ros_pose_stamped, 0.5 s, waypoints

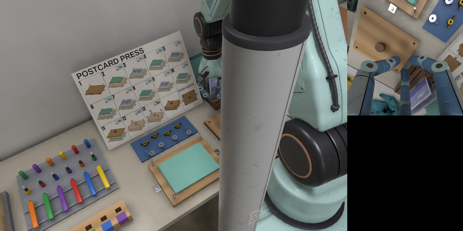R 393 -35 932, -17 -1 -98, 98 11 -17, 21, tips 0 -18 147, 16 9 147, -16 9 146. Base. Camera -150 318 1559, 63 -22 -75, -42 -90 -8
pose: {position: {x: 0.3933, y: -0.0353, z: 0.9322}, orientation: {x: -0.665, y: -0.741, z: 0.062, w: 0.062}}
gripper: {position: 0.0210}
thumb: {thumb_x: 0.0000, thumb_y: -0.0184, thumb_z: 0.1468}
index: {index_x: 0.0161, index_y: 0.0095, index_z: 0.1467}
middle: {middle_x: -0.0158, middle_y: 0.0094, middle_z: 0.1464}
base: {forward: 0.0000, left: 0.0000, turn_left: 0.000}

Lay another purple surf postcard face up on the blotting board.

pose: {position: {x: 0.4707, y: -0.1467, z: 0.9347}, orientation: {x: -0.668, y: -0.744, z: 0.008, w: 0.009}}
gripper: {position: 0.0211}
thumb: {thumb_x: 0.0000, thumb_y: -0.0191, thumb_z: 0.1466}
index: {index_x: 0.0160, index_y: 0.0094, index_z: 0.1467}
middle: {middle_x: -0.0166, middle_y: 0.0091, middle_z: 0.1462}
base: {forward: 0.0001, left: 0.0000, turn_left: 0.000}
